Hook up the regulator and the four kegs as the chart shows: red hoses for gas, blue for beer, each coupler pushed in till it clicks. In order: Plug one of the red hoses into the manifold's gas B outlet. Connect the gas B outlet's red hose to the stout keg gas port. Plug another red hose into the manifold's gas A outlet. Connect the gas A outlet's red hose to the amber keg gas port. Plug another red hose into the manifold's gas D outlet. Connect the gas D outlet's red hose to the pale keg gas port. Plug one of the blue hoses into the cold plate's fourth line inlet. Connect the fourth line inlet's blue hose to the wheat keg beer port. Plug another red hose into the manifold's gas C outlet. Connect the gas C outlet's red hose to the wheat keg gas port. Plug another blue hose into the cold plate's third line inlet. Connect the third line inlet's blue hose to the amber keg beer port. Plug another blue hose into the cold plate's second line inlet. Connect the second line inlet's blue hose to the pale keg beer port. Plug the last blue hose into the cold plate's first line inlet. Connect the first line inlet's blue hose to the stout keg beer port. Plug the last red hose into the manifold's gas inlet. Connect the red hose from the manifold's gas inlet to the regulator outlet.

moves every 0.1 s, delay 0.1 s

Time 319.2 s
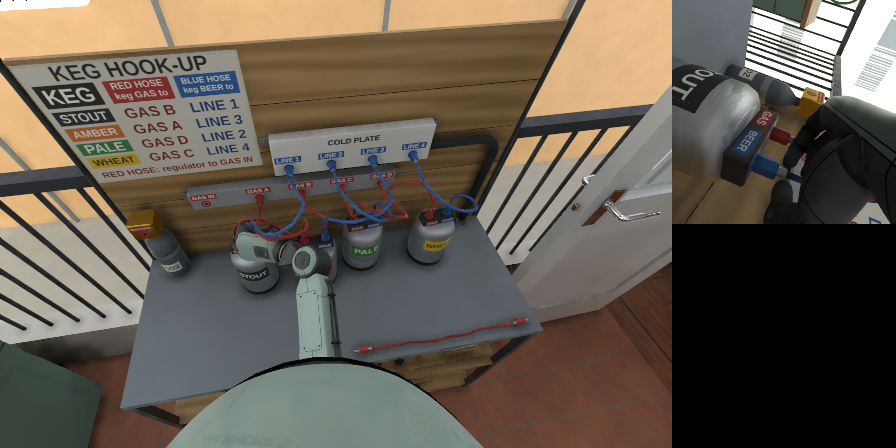C551 R442677388476535590403500474011t522535628i523578630m508553585r487548577e496665262

Rr500500502
Ri500499500
hold
hold
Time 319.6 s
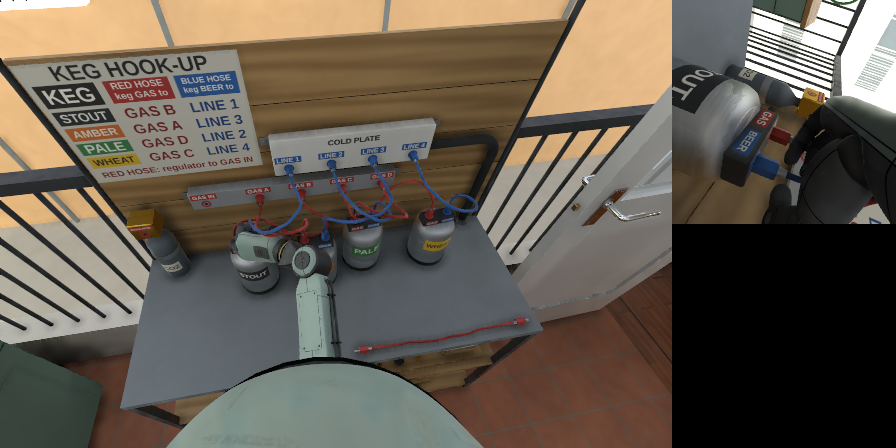C551 R442677388476535590403500474014t522533628i523580630m507552589r487548580e496665262

hold
R501499496
R504496485
R507490475
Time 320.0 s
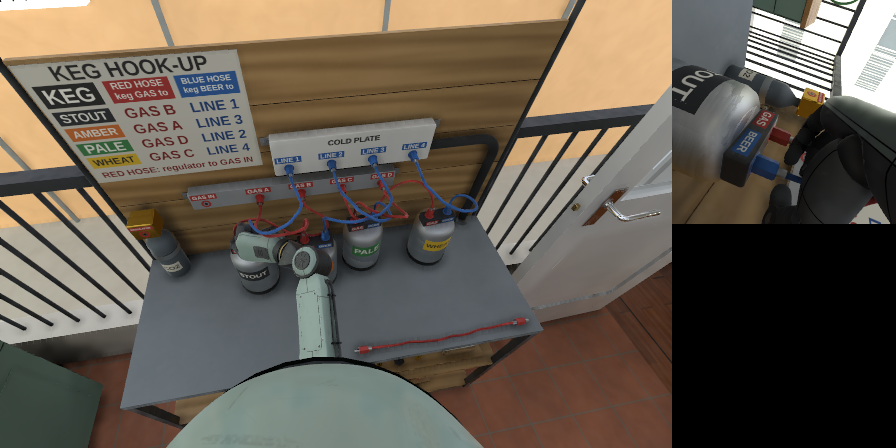C551 R443677387476535590403500474014t522533628i523580630m507552589r487548580e496665261

R508484468r500500499
R508479464
R509475463
R512477462499501501500
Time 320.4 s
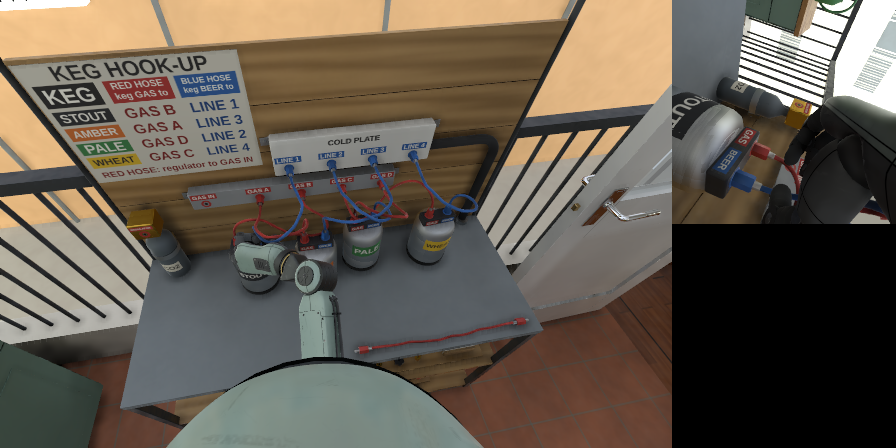C551 R446670374476535590403500474014t522533628i523580630m507552589r487548580e498666249

R518486461496502502500
R522494466493504503500
R522499479489507506500
R521501490486509508500
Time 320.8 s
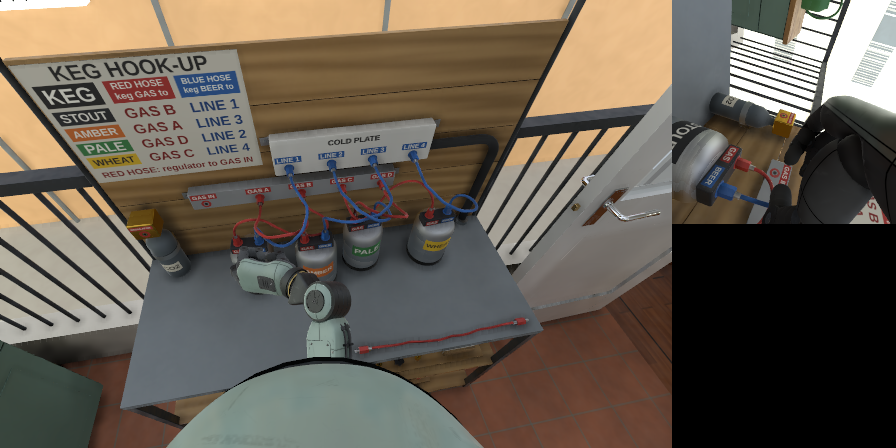C551 R454663357478540589403496478014t522533628i523580630m507552589r487548580e499666235

R521502495485509508500
R521502495485509507500
R521502494485509507500
R521502494485509507500
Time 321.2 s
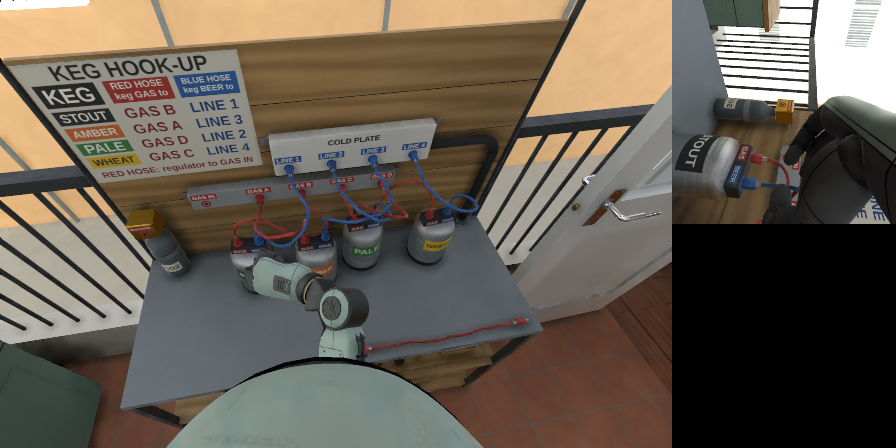C551 R464665353484557581402481494014t522533628i523580630m507552589r487548580e497666232

R521503494485509507500
R520505495485509508500
R520506495485509508500
R521506494485509507500
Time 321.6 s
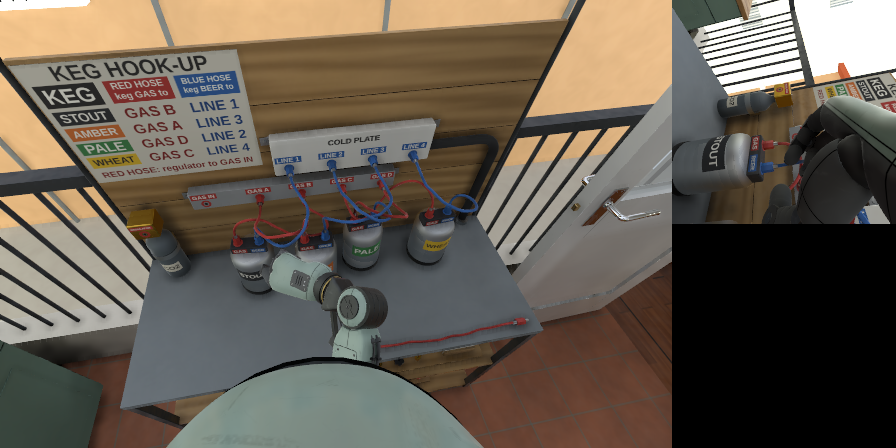C551 R473667350486572568405470512014t522533628i523580630m507552589r487548580e496666234

R521507494485509507500
R520508494485509507500
R520509494486509507500
R520510494486509507500
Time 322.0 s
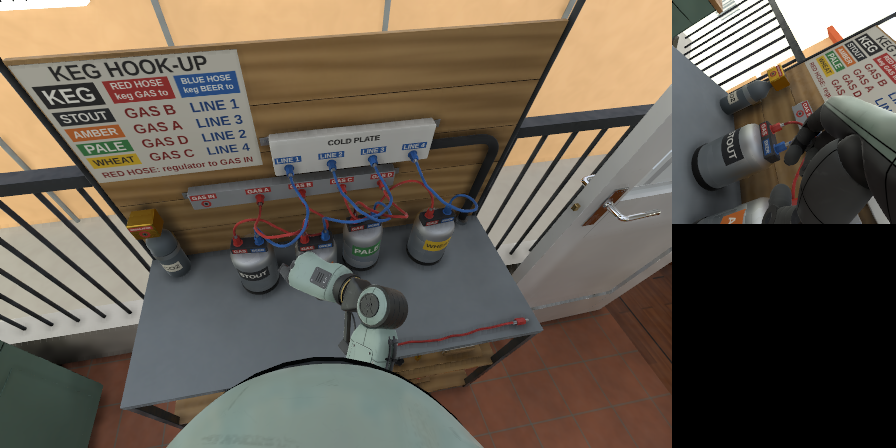C551 R482671346485584551413464533014t522533628i523580630m507552589r487548580e496666236

R521511494485509507500
R521512494485509507500
R520514494485509507500
R520515494485509507500
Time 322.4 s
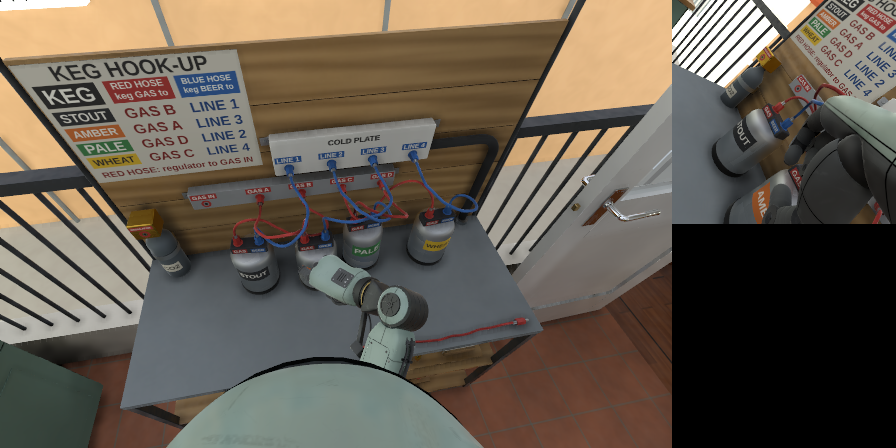C551 R491676343480592534423464552014t522533628i523580630m507552589r487548580e496667239

R521516494485509507500
R521517494485509507500
R521518494485508507500
R522520493485508507500
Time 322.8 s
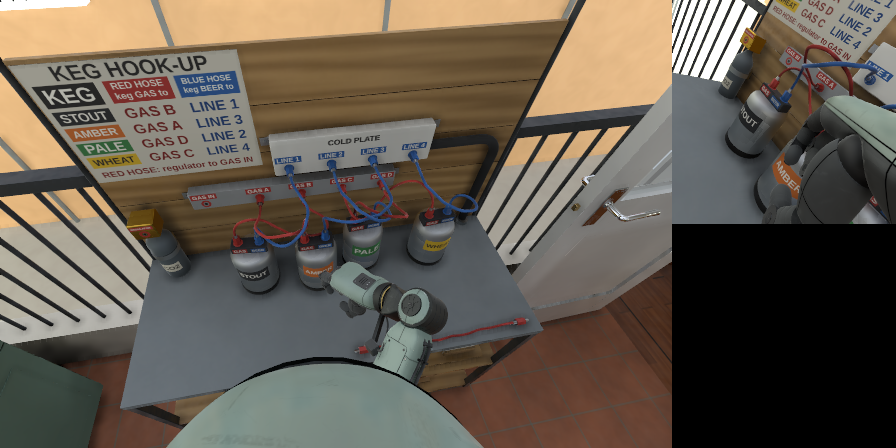C551 R500683339472595516436469570014t522533628i523580630m507552589r487548580e498667243

R524523492485509507500
R525526492485509507500
R527529491485509506500
R529533490485509506500
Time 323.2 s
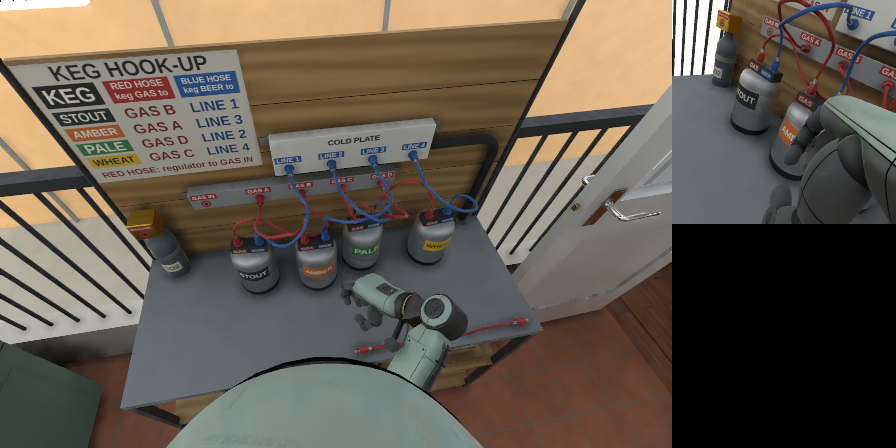C551 R510693335461592498449480584014t522533628i523580630m507552589r487548580e501667247

R531537490485508507500
R529540491487507506500
R523541493490506504500
R515539495494504502500
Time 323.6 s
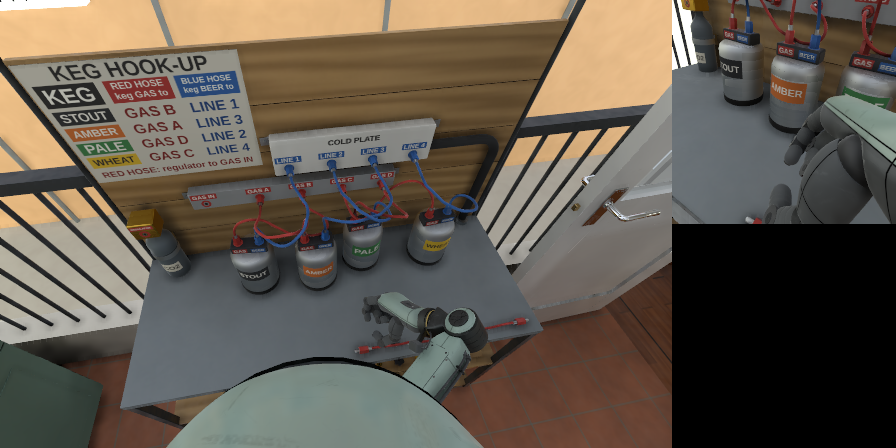C551 R523710330450585484462494592014t522533628i523580630m507552589r487548580e507666252

R508534497497502500500
R503523499
R500510499
hold
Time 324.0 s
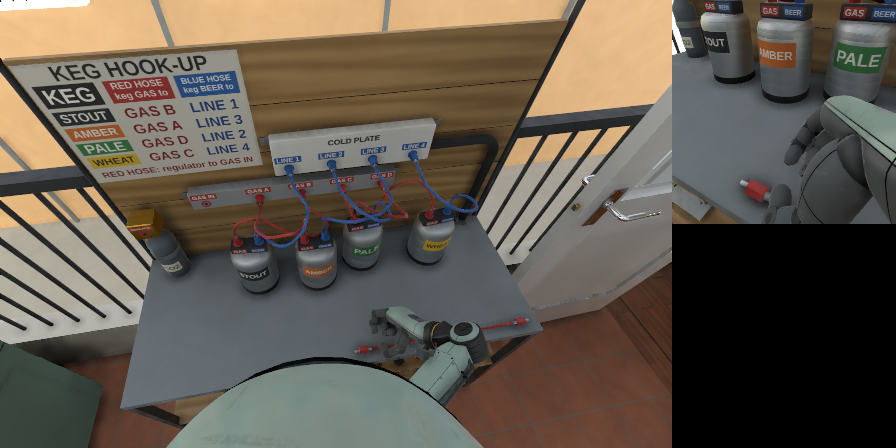C551 R527724328447582481465499594014t522533628i523580630m507552589r487548580e510665255

R500500500
hold
R496503499
R490508497499501500500
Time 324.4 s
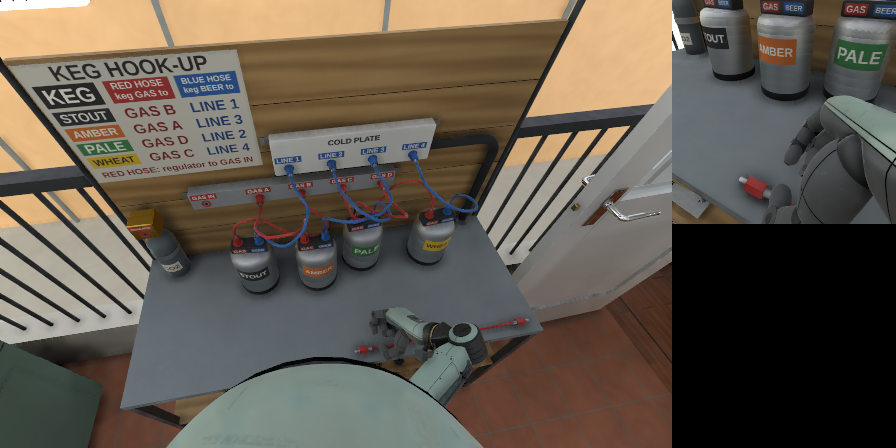C551 R527725328447583481465499594014t522533628i523580630m507552589r487548580e510665255

R485513495
R483515494
R484516495
R490516497501501500500
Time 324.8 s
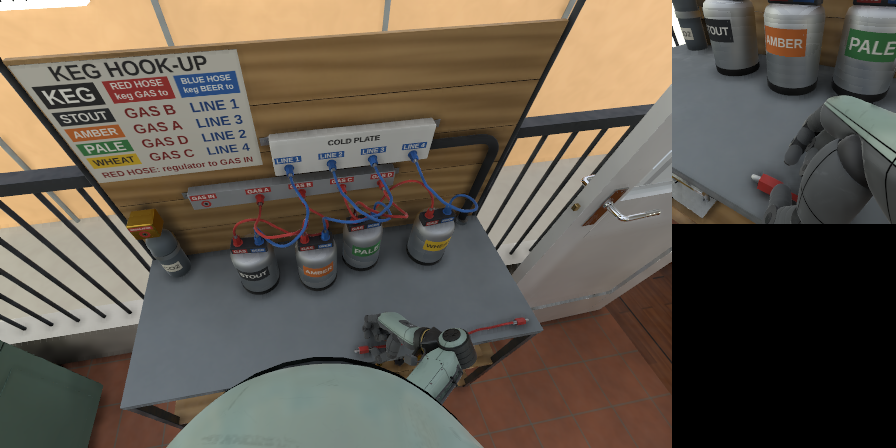C551 R521730326447583481466500594014t522533628i523580630m507552589r487548580e506666251

R495515498
R498513499
R500509500
hold
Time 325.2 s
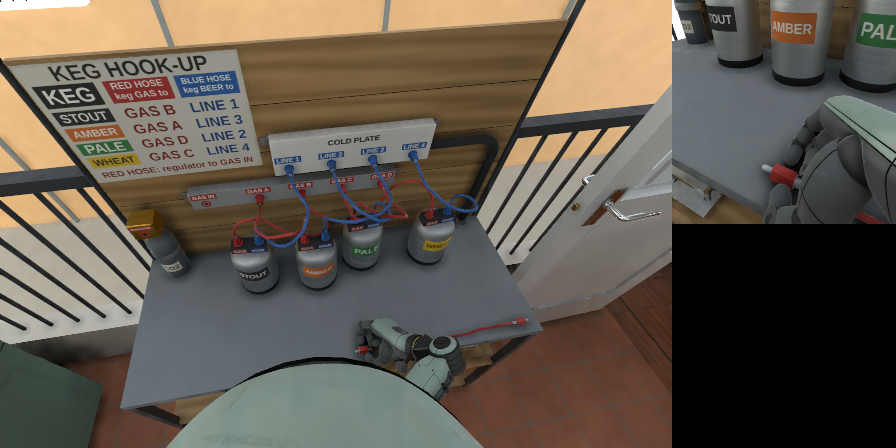C551 R518736325447583482467499594014t522533628i523580630m507552589r487548579e505666251

Rr500501501
Rt500500501
hold
Rt499502501i500497500
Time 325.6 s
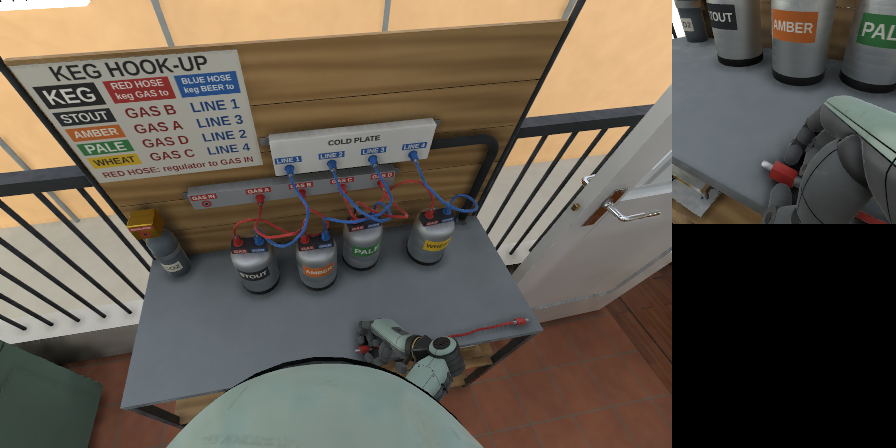C551 R519737326448584483466499594013t523533628i523580630m507552589r486548579e505666251

R500504500t500504500i501495500
hold
R500505500i500495500
R500506500t499502500i500495500
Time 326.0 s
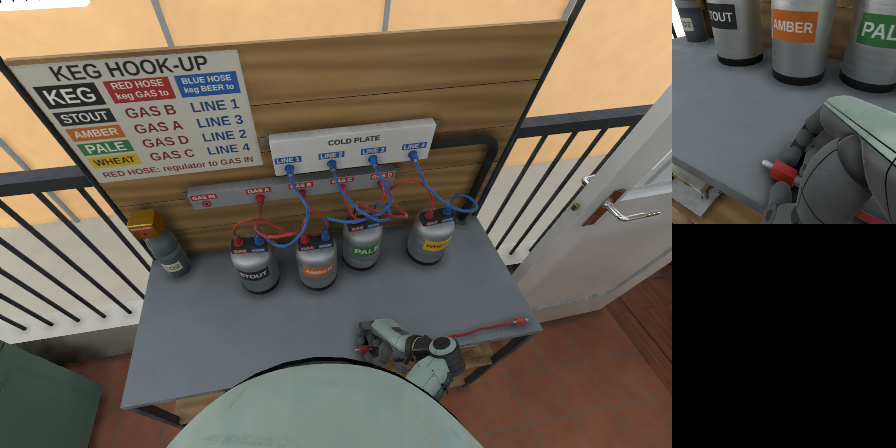C551 R519737326448584483466499594009t523536628i524576631m507552589r486548579e505666251

Rt499501499i500496498r500500499
R499506500t500507497i502492496m501500497r500500497
Rt500512495i502488494m501500496r500500496
hold
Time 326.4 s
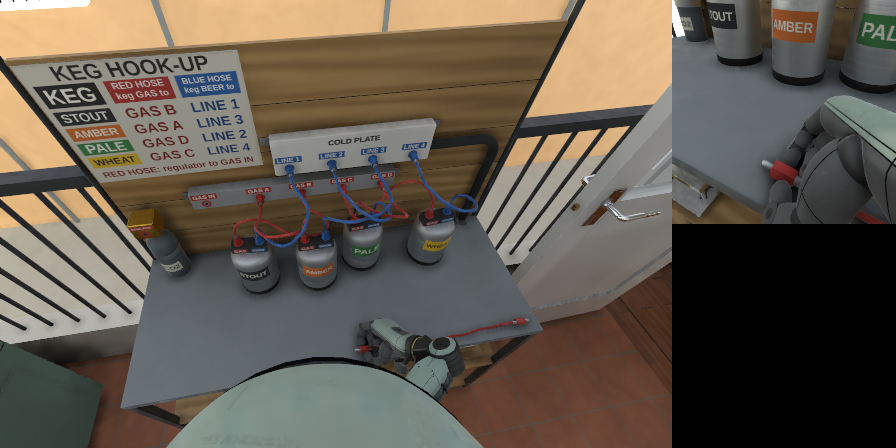C551 R519737326448584483466498594007t523537628i524573630m508552589r486548578e505666251

Rt500512496i502489495m500500496r501500496
R499498498m500500496
R498485498497501501500m500500496r501500497
R494470501498502500500t501511496i501491497m500500496r500501497
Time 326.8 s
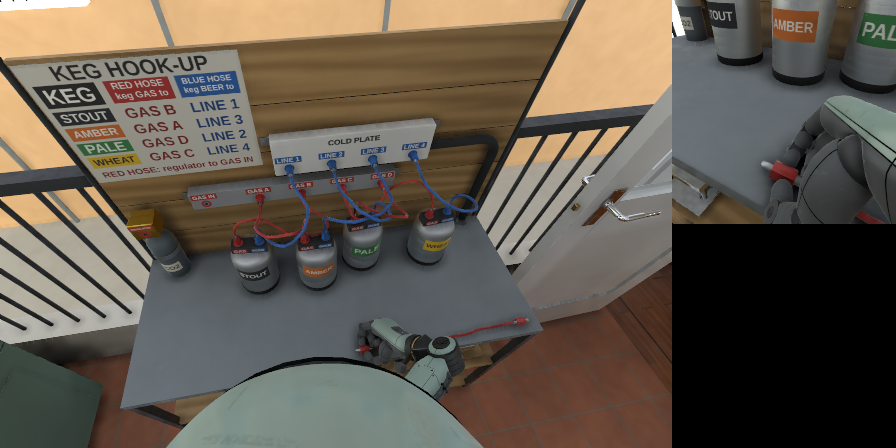C551 R518737326448584482466499594005t522538628i525571629m508552583r487549574e505666250

R486461504498503498500i501491496m500500496r500501497
R478458505498504497500t503512495i502490496r500501497
R472457507498506495500t503513494i502489495m500501497r500501497
R469458508497507495500i502489496r500501497
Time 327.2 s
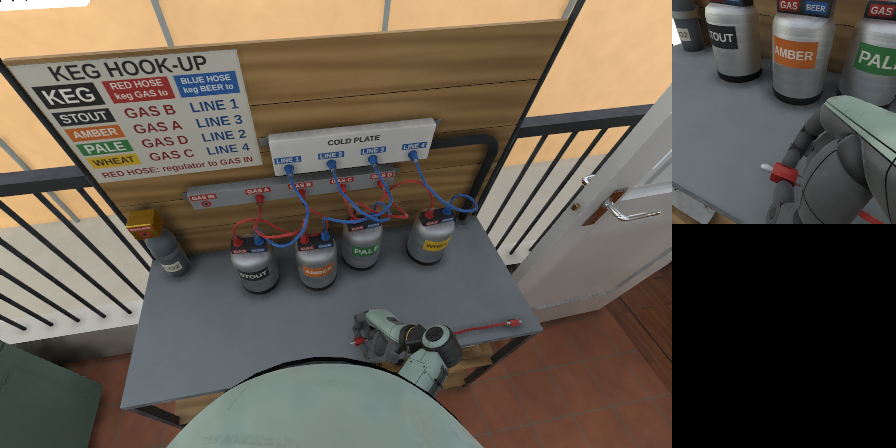C551 R513721327451585482471503596005t521538629i524570629m508553578r487550571e499667244

R468457508497507495500
R468458507498506495500m500501499r500501499
R467459506499506495500
R466460506500507496500
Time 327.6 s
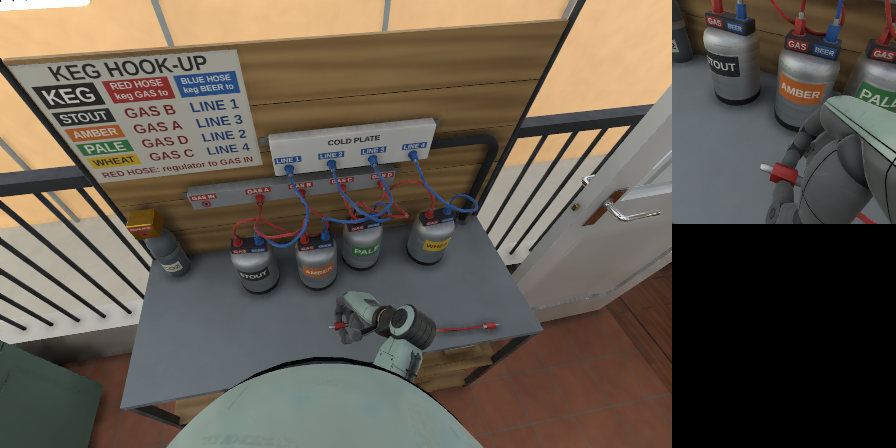C551 R499702330457589483481509598005t521537629i525570629m508554576r487551568e494666236

R463462505501507497500
R462466504502506497500
R463470503503506498500
R464473501504506499500
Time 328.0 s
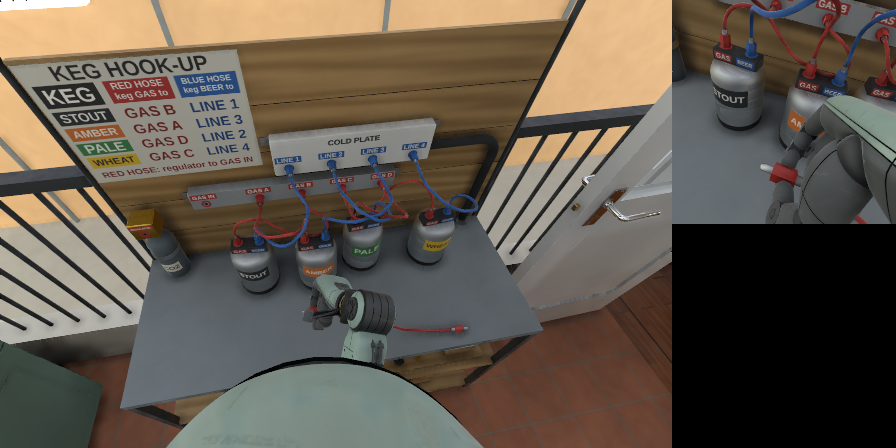C551 R483686333463592488492509599005t521537629i525570629m508554576r487551568e496666232

R465476500505505499500
R466479500506504499500
R466482499506504500500
R467484498506504500500
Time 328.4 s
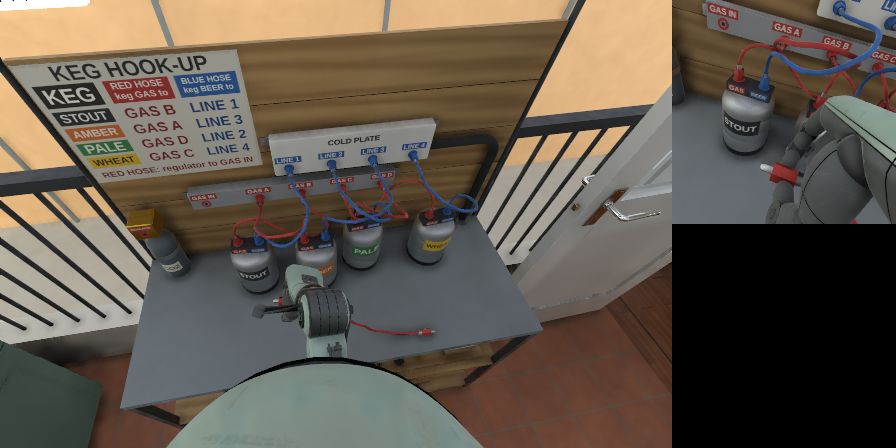C551 R468675333465594498501502600005t521537629i525570630m508554576r487551568e500666230

R467485498507504500500
R467486498507503501500
R468486498507503501500
R468487498507504500500
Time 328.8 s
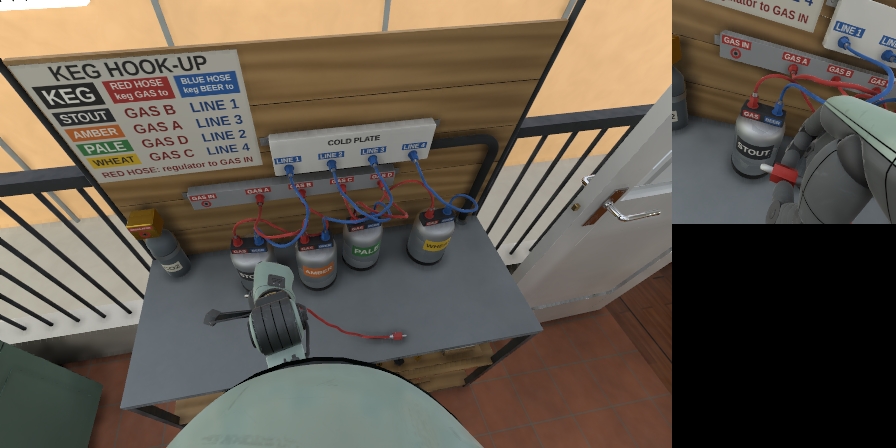C551 R453668333466593510507492599005t521537629i525570630m508554576r487551568e504666231

R467487498507504500500
R465486498507504500500
R464485499507504500500
R461483500507505500500
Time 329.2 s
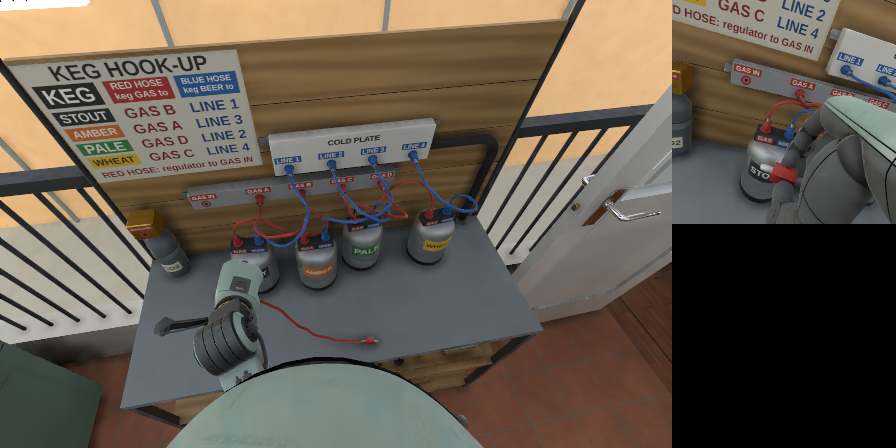C551 R438661332467592523514481597005t521537629i525570630m508554576r487551568e504666238

R457481501507506499500
R454478503507506499500
R453477505507507499500
R454476506507508498500
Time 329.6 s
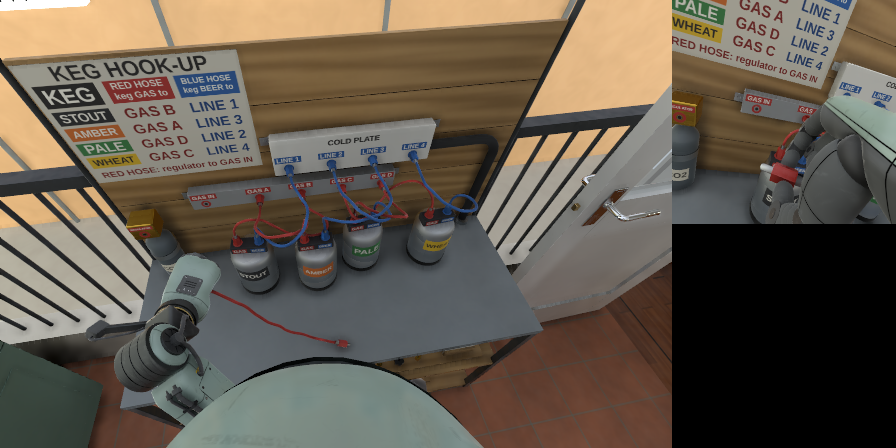C551 R419653333471589536522470593005t521537629i525570630m508554576r487551568e490666249

R454475507506509498500
R455475509505509499500
R456474511505509498500
R456473512505510498500
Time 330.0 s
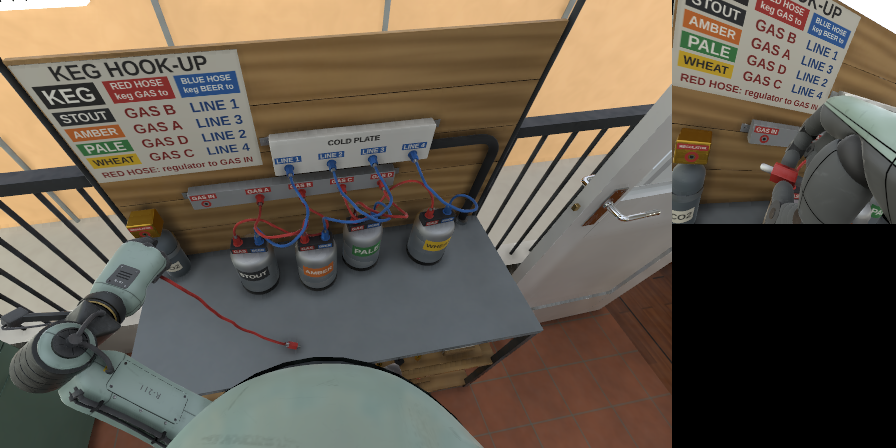C551 R399642337479585548534460585005t521537629i525570630m508554576r487551568e466661257

R456473512505511498500
R461479512504511499500
R468487511504512501500
R489506507503511506500
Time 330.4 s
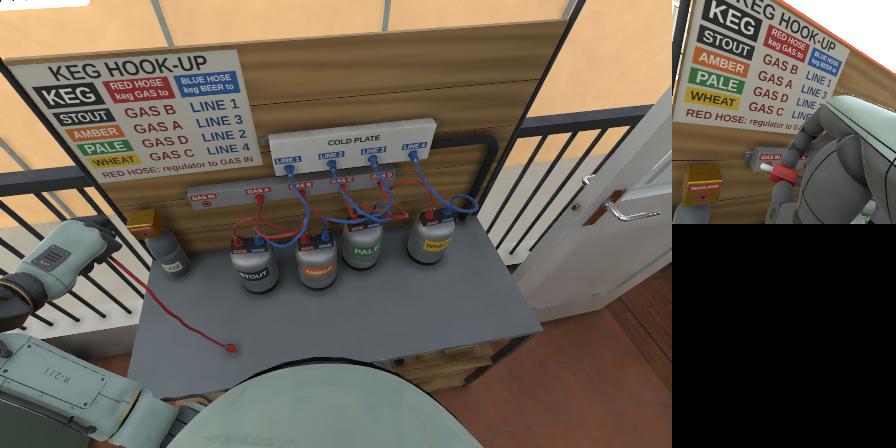C551 R381630343491582557547453575005t521537629i525570630m508554576r487551568e443648263

R514528502501510510500
R521528499499506508500
R511511499499502504500
Rt503512495i501491496
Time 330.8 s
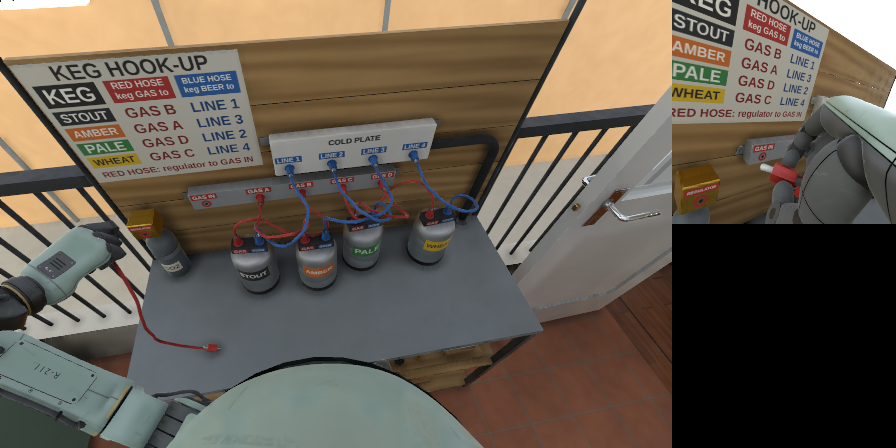C551 R382638344492580560562457566005t521537629i525570630m508554576r487551568e442648263

R499500500t503508497i501494498m500500499r500501499
Rt503506498i501496499
R504504500500501501500t502507497i501496498
R516520499500505505500
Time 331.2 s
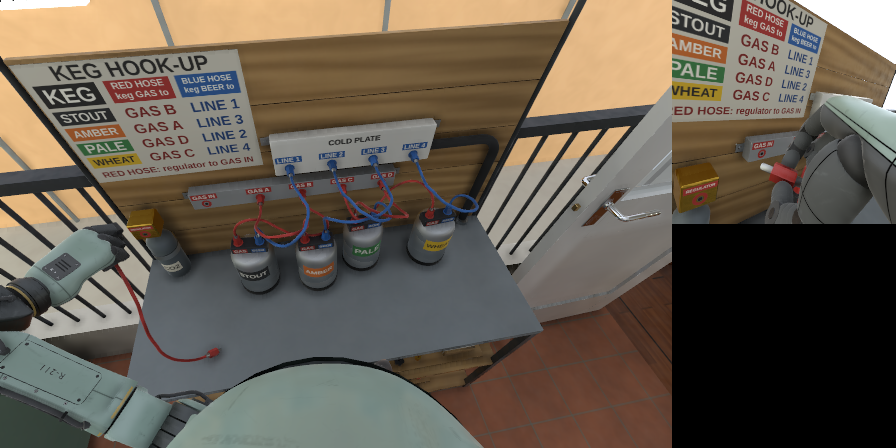C551 R382638344491580559562458566006t522537629i525570630m508554575r487552567e443648263

R527536499500509510500m500500501
R533540503498511512500i500494498
R535537508497512512500i500495498
R536531514495513511500t501508497i501494498r500500501
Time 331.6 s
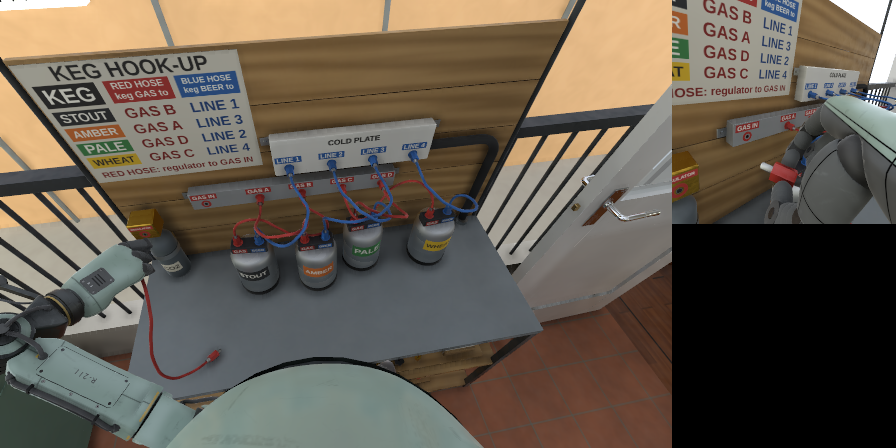C551 R392651345488579560575468558006t522537629i524571630m508554576r487552567e452654262

R534525519494513511500t501507497i501495498
R529520524492513510500t501508497i501494497
R523515529491513509500t502509496i501492497
R515511533490512509500t502511495i501491496
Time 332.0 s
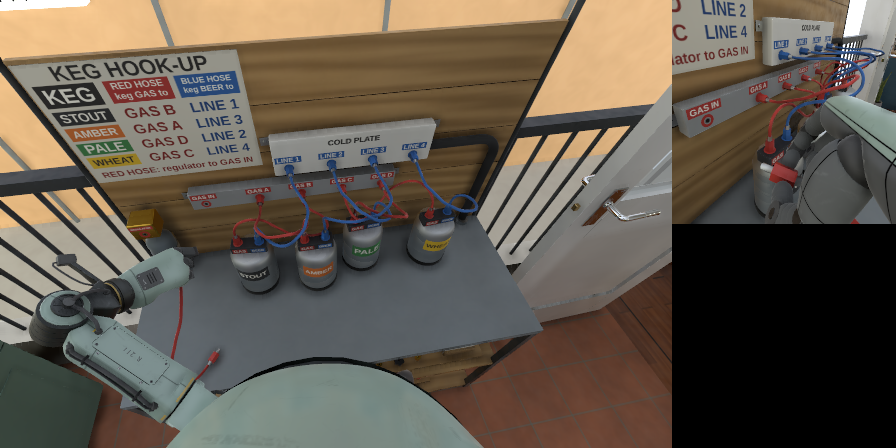C551 R407663353485582555589486544006t521537629i524571630m508554576r487552568e459656266

R508509536489512508500t503512495i502490496
R503507538488512508500t503513494i502490495
R501506539488511508500t502514494i502489495
R500504539490510508500
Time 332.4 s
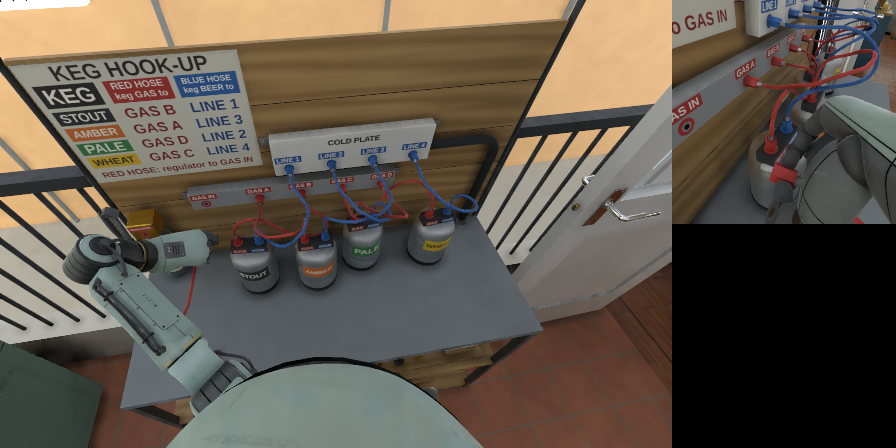C551 R411668368483588544596505527006t521537629i525570630m508554576r487552568e454649280

R500503537491508507500
R499501532494505504500
R498500524498502502500
R498499512
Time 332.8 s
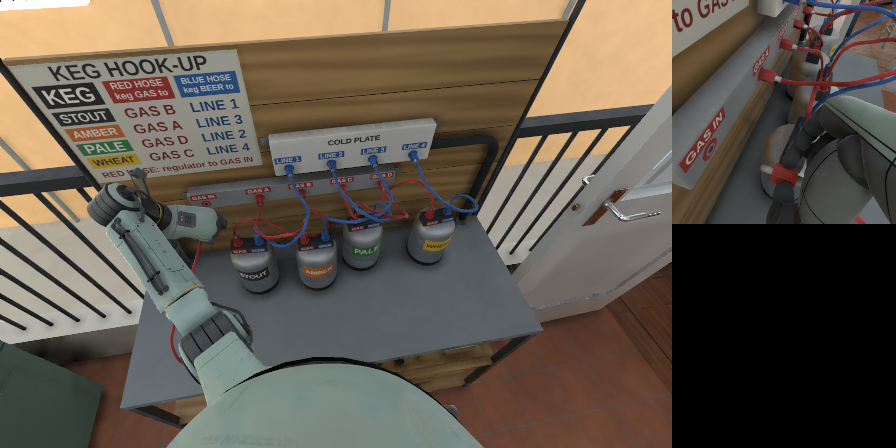C551 R410671384480592535598517513005t520537629i524570629m508554576r487552568e449637296

R499499503
Rt503512495i501492496
Rt503508497i501495498m500500499r500500499
R500500500500500500500t503506498i501496499
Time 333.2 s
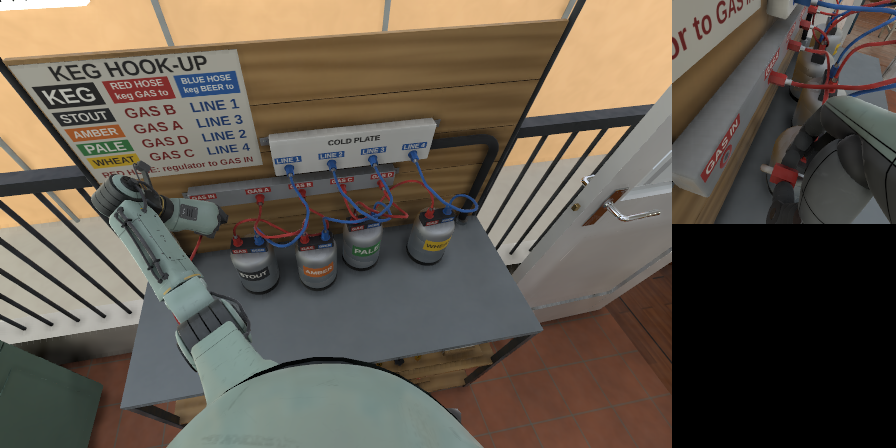C551 R410670388479592535598517512005t520537629i524570629m508554576r487552568e448635298

hold
Rt502507497
R500500499
hold
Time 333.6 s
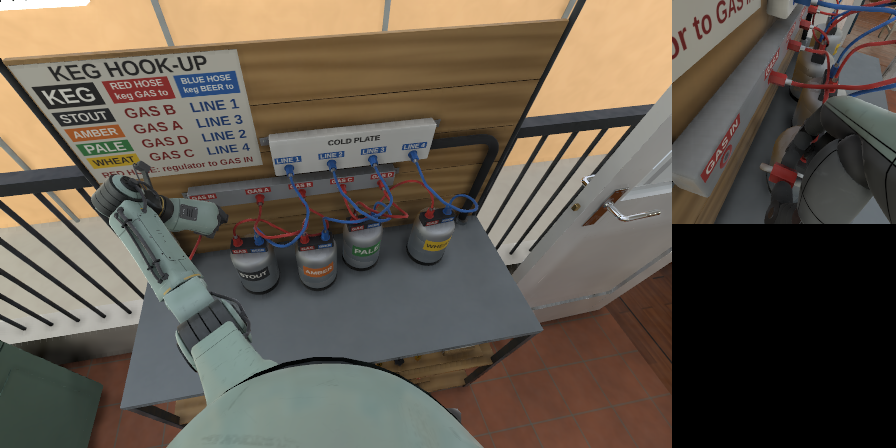C551 R410670388479592535598517512006t522537629i525570630m508554575r487552567e448635298

hold
R498500511502496500500
R496500520503493500500
R497500521502494501500i500495497m500500501r500500501
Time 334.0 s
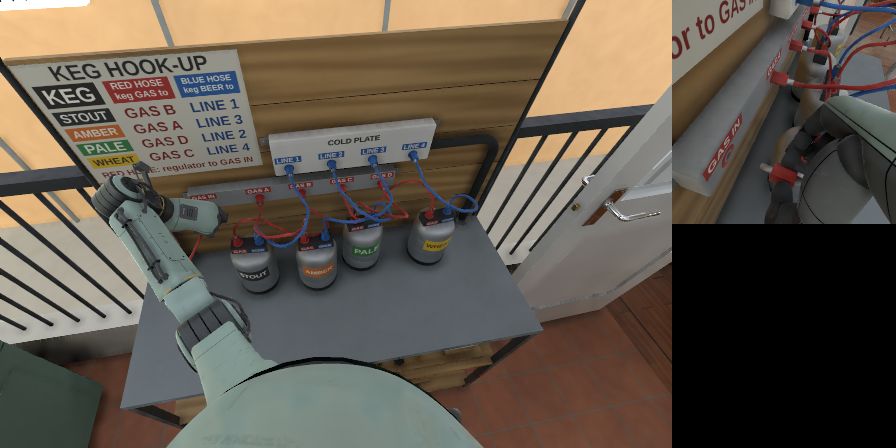C551 R409671390479591535597517515006t522537629i525570630m508554575r487552567e448635299

R498500518502496501500t502509496i501493497
R498499512t501510495i501492496
R498499507t502511495i502491496
R499500505502502500500i501492497
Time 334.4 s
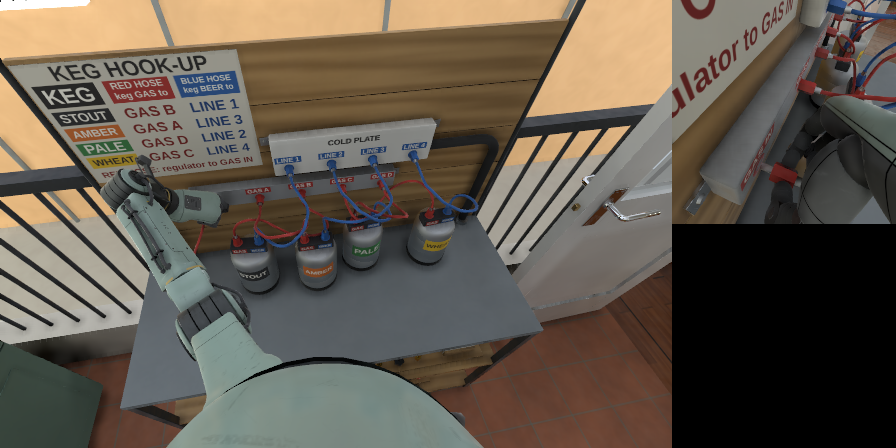C551 R408671397476590536596517521006t522537629i524570630m508554576r487552568e448632302

R499500504503504501500t502506497i501496498m500500499r500500499
R498499503t502508497i501494498
R499499502t502509496i501493497
R500500502t502510496i501492496
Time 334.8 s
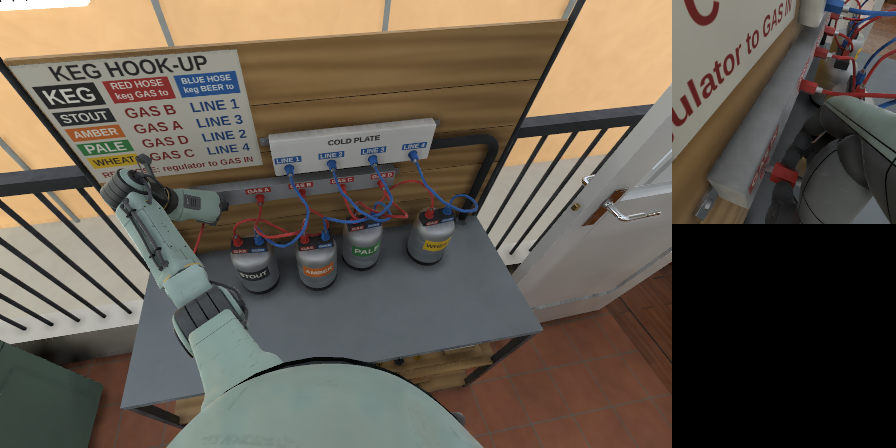C551 R408671399476589539597517518006t521537629i525570630m508554575r487552567e447630303

R500500502t502512495i501491495m500500501
Rt503513495i502490495r500500501
Ri502489495
hold
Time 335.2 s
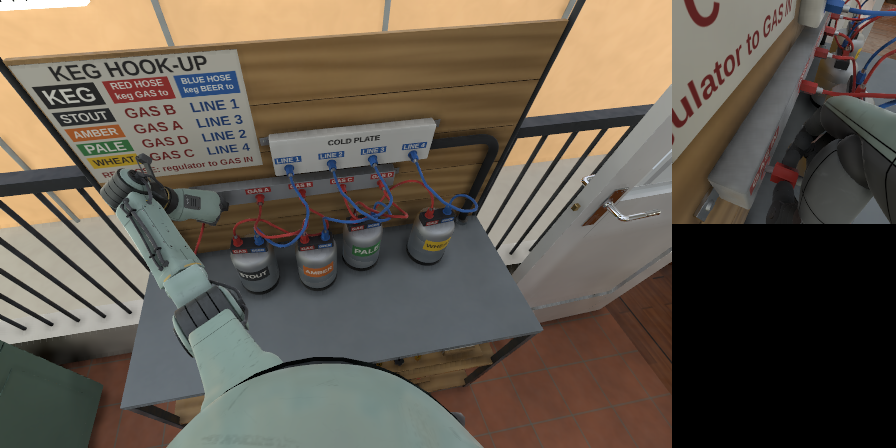C551 R408671399476589539597518518005t521538629i524570629m508554576r487552567e447631303

R500499502501500500500t504518492i503485493r500499500
R499500504t504521490i503483491
R497500506501500500500t504522489i503482490
R496499507501501500500
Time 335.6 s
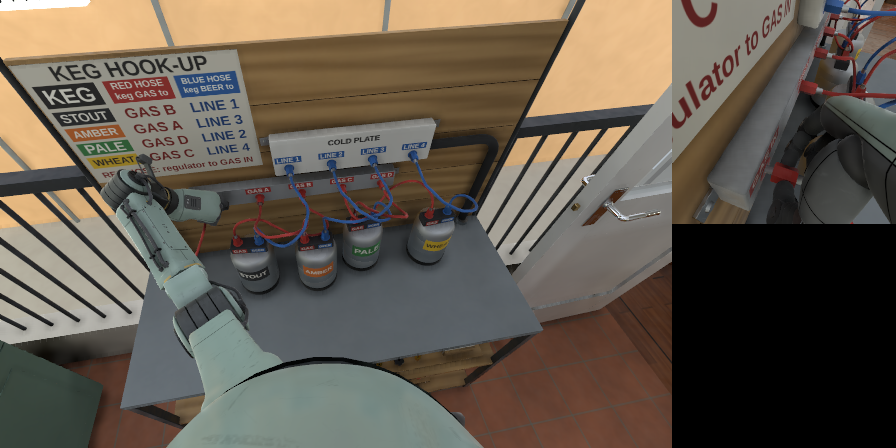C551 R408671399477589540597517518004t521539629i527570629m508554576r487552568e447631303

R495498508500502500500i501481489
R495499510500502500500t506520490
R495499510500502500500
R495499508
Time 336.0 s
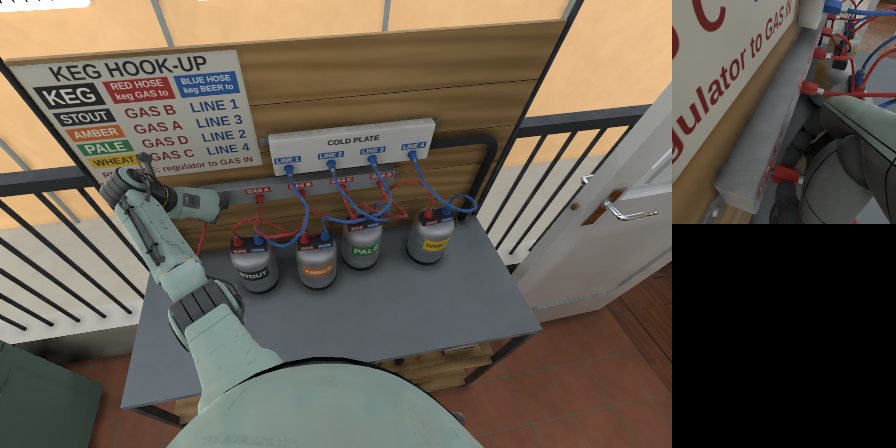C551 R407671401478588541597517515003t518540628i525570629m508554576r487551567e445628305

R496500504
R498499501500498501500
R499500499
R500500497500497500500
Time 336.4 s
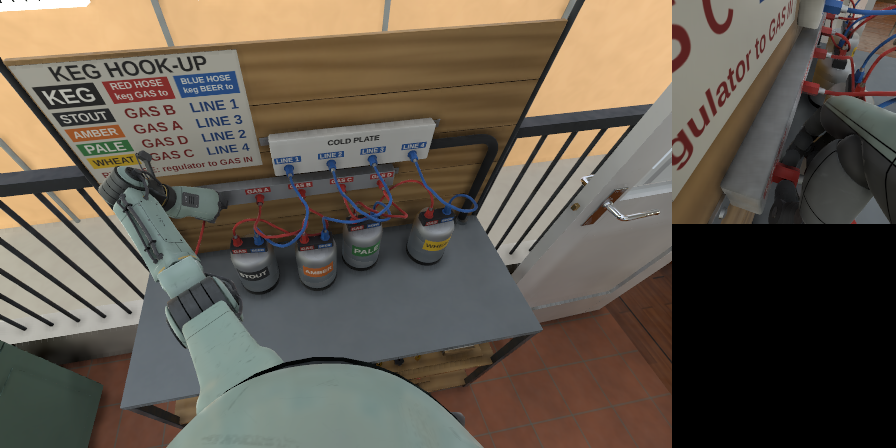C551 R407671402478588542597517515004t519540628i524570630m508554576r487551567e445627305

R500500496
hold
R500500497t504521489i504481490
hold
hold
